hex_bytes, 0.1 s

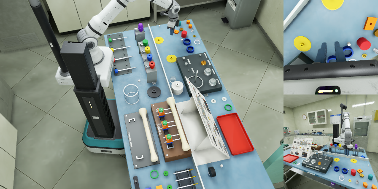R 161 1334 1470, 0 100 0, 39 0 92, 19. Base. Camera 1466, -4 82 56, 100 5 0

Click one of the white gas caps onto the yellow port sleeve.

7698CF88E8058068AED38800800800
